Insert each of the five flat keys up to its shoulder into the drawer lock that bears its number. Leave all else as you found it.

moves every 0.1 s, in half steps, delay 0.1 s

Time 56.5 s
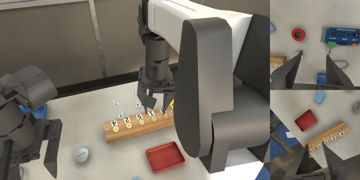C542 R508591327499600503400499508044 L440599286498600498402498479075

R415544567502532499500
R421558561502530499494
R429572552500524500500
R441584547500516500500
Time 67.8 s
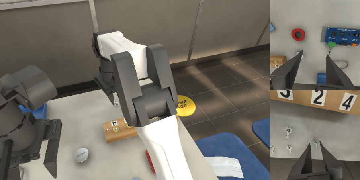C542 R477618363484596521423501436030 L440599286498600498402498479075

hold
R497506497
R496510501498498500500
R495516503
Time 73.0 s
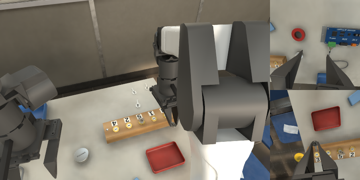C542 R527610327505599489405501468017 L440599286498600498402498479075

R499540512483500494500
R495516521495500497500
R494490525512500503500
R496476524527500509500
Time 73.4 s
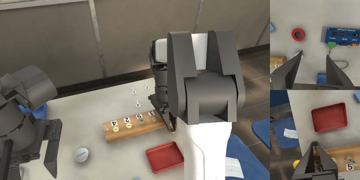C542 R527618328509597479405501468017 L440599286498600498402498479075

R491468537538500512500
R487466550546500514500
R487472561550500515500
R485480566550500515500
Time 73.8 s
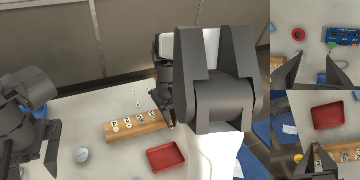C542 R526613330503600493405501468018 L440599286498600498402498479075

R488490557539498510500
R491496535521498505500
hold
hold
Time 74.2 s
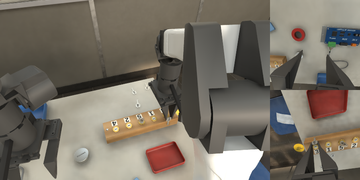C542 R524611337497599513405502468017 L440599286498600498402498479075

R500484508502500500490
R500470502498500500500
R498456501496500499500
R499458506496500499500
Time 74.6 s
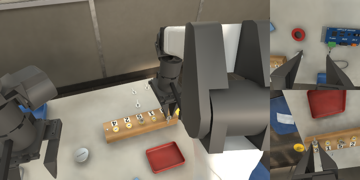C542 R524607337498599512405502468017 L440599286498600498402498479075

R492474523
R487492536
R490506532
R495510519
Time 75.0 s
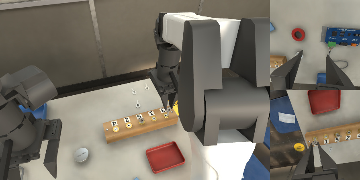C542 R523603341498599511405501468017 L440599286498600498402498479075

R499508506
R500508502
R500506502
hold
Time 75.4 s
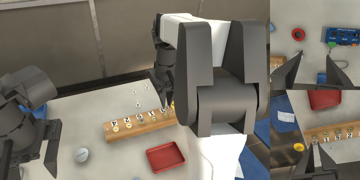C542 R523604343498599511405501468017 L440599286498600498402498479075

hold
R502506499
R507508498
R505510497
R503510497
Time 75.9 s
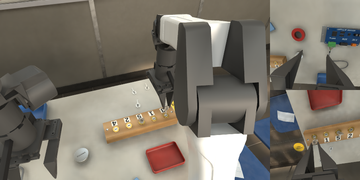C542 R523605343498599511405501468017 L440599286498600498402498479075

R502512499
R502514500
R502510500
hold
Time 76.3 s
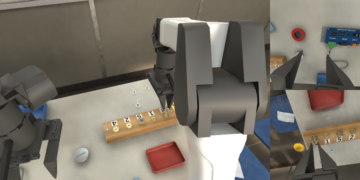C542 R523607343498599510405502468017 L440599286498600498402498479075

hold
R500512500
R502522500
R504526501
R500526500
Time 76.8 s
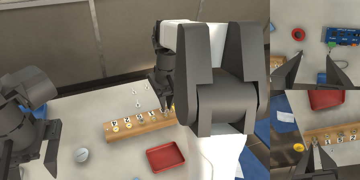C542 R524608343498599510405502468017 L440599286498600498402498479075

R500526500
R502526500
hold
R502518500
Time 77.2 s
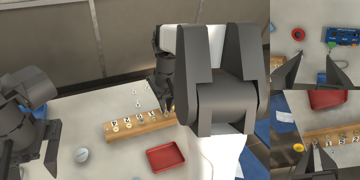C542 R523611343498599511405502468017 L440599286498600498402498479075

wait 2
R500514500
R500510502498500500513
R500508502
hold
R501502504
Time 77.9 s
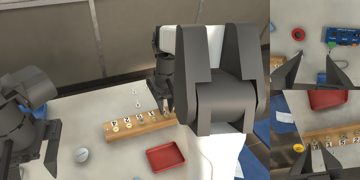C542 R523612342498600510405501468030 L440599286498600498402498479075

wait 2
R495480505
R489460512502500500500
R470470538509498504500
R451500564515496506500
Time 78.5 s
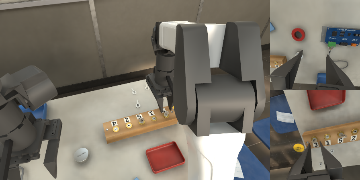C542 R522606344498599511405501468030 L440599286498600498402498479075

R437526579515496506500
R436536581515498506500
R445532573515498506500
R456522561511498505500
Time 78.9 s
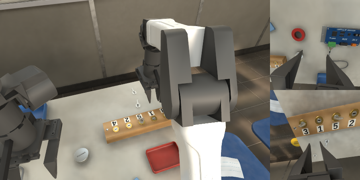C542 R512610357494598521406501466030 L440599286498600498402498479075

R460518552509498504500
R460518546507498504500
R463518540505498503500
R467516541505498503500
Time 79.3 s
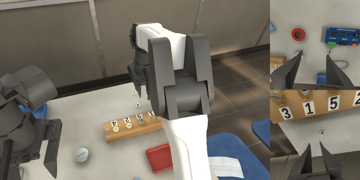C542 R504614368491595528406501465030 L440599286498600498402498479075

R472514538505498503500
R476512531504500501500
R480510524502500500500
R483508516
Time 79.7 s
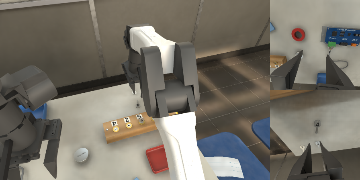C542 R498616376489594533407501464030 L440599286498600498402498479075

R486508513501498502500
R487508511
R489508510
R492508506500500500500
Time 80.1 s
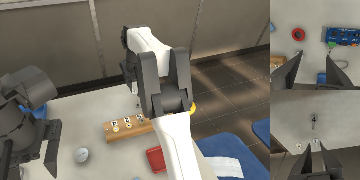C542 R495617379487593534407501464030 L440599286498600498402498479075

hold
R498506500
hold
hold
R504512499498500500500
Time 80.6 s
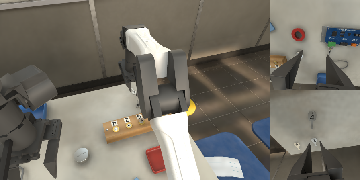C542 R495617380487593535407501464030 L440599286498600498402498479075

R509518498
R505520497498500500500
R504520499
R504514501
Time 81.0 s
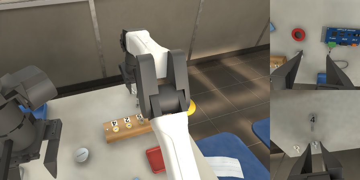C542 R496620380488593534407501464030 L440599286498600498402498479075

R503512503500502500485
hold
R502512500
R502512500500500500496
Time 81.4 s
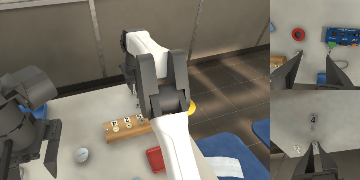C542 R496620380488593534407501464018 L440599286498600498402498479075

hold
hold
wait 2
R513498483494502499500
R524486469490502498500
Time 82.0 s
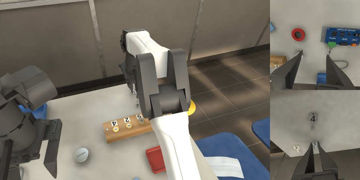C542 R496620381488593535407501464017 L440599286498600498402498479075

R535486449481502493500
R542490438475504492500
R544492433473504491500
R541496436475504492500
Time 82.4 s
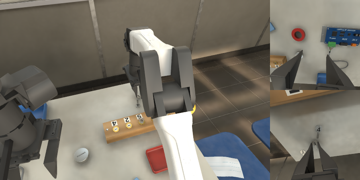C542 R502619372492597524406501466017 L440599286498600498402498479075

R533506444481504493500
R525518457487502495500
R517522475
R508520492496500499510
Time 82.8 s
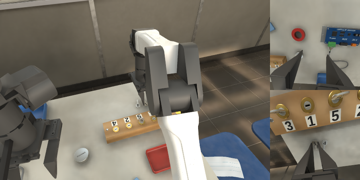C542 R508621361497599510405500468017 L440599286498600498402498479075

R505514497498500500509
R505512497
hold
R505510497498502500492
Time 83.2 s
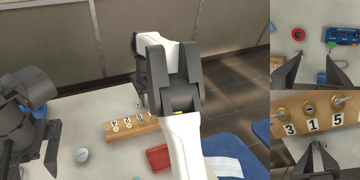C542 R508622360497599510405500468023 L440599286498600498402498479075

hold
hold
hold
R503484497498500500496
R504458491
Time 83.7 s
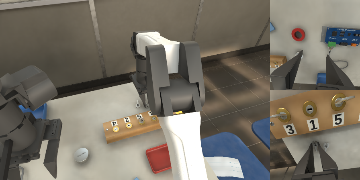C542 R509622360497599510405500468018 L440599286498600498402498479075

R507438471498502500500
R509432447496502499500
R517432424494500499500
R525442409493500496500
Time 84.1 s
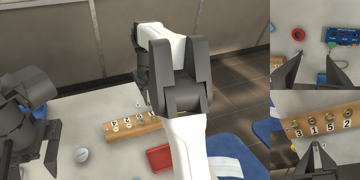C542 R510611353498600506405500468017 L440599286498600498402498479075

R528468398489500495500
R528494396489500495500
R525508401490500498500
R519510414490500498500
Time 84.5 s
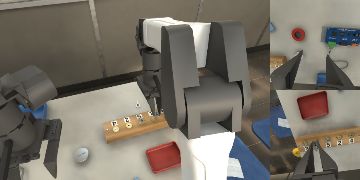C542 R515606333501600499405500468017 L440599286498600498402498479075

R515522442485500494500
R510540469478500490500
R506556491476500490500
R500560500477500492500
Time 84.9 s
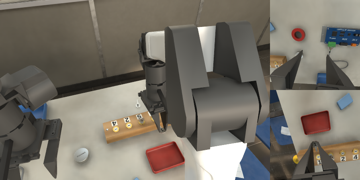C542 R517612323505599486405500468017 L440599286498600498402498479075

R495542511484500496500
R493516521494500499500
R494490525512500503500
R494476523527500507500
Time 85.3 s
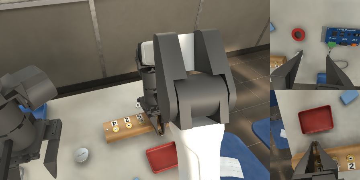C542 R517618325507598479405500468018 L440599286498600498402498479075

R490468532538500512500
R485466544544500513500
R482472553548500516500
R482480555546500516500
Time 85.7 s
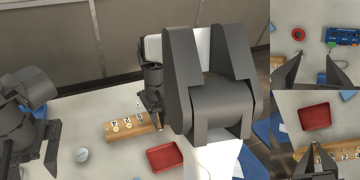C542 R516613328502600497405501469018 L440599286498600498402498479075

R487488544534500511500
hold
hold
hold
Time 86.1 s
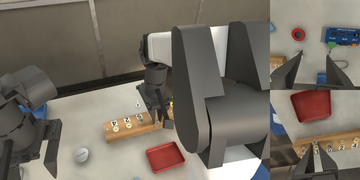C542 R514611333497599514405501469017 L440599286498600498402498479075

R497486505498500500490
R498472500492500498500
R500460502490500498500
R497460505490498498500
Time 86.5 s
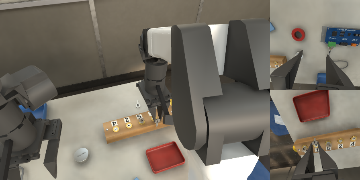C542 R514607333498599510405501468017 L440599286498600498402498479075

R493474521
R487490534496500499500
R490502531
R495508519
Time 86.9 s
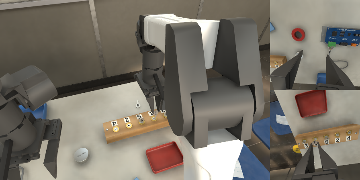C542 R512603337498600507405500468017 L440599286498600498402498479075

R500510508
R500510502
hold
hold
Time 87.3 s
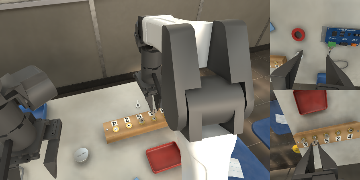C542 R512604339498600507405500468017 L440599286498600498402498479075

hold
R504506499
R506508500
R502508499
R502508499
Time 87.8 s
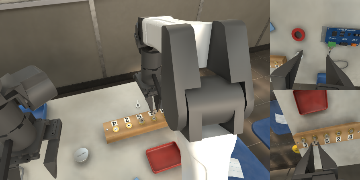C542 R512605339498600507405500468017 L440599286498600498402498479075

R504512499
R502514500
R502512499
hold
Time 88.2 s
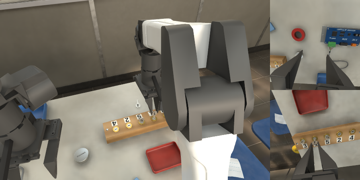C542 R512607339498600507405500468017 L440599286498600498402498479075

hold
hold
R504510499
R504518499
R504524499
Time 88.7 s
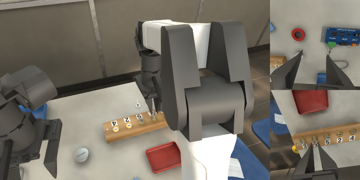C542 R512608339498600507405500468017 L440599286498600498402498479075

R504526499
R504524499
R504522499
R504518499
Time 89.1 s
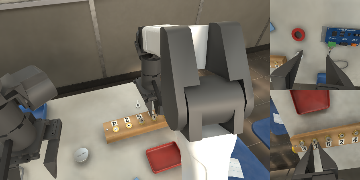C542 R513611339498600507405500468017 L440599286498600498402498479075

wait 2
R504512499
R502510500498500500513
R502508500
hold
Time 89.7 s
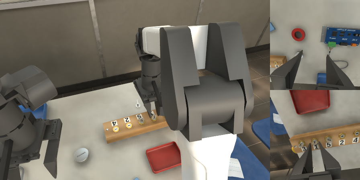C542 R512611339498600507405500468030 L440599286498600498402498479075

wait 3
R502482507500500500500
R502464517504502501500
R499476551512506503500
R498506584519508505500
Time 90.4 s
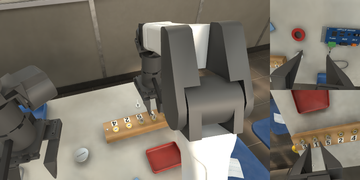C542 R513607340497600508405500468030 L440599286498600498402498479075

R497528602521510505500
R497534602521510505500
R496528590519508505500
R497518571516506504500
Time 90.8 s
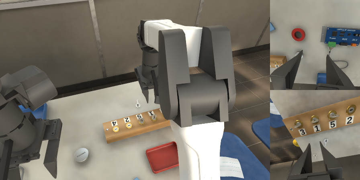C542 R512611358495597522403501474030 L440599286498600498402498479075

R498514559512504503500
R498516555510504502500
R499516551507504504500
R500514548507504504500
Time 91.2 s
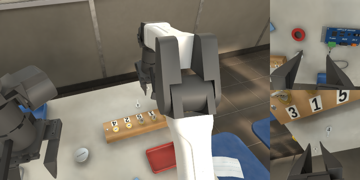C542 R511614372494594533403502477030 L440599286498600498402498479075

R499512543508504502500
R497512538508504502500
R499510535
R499508529503502503500
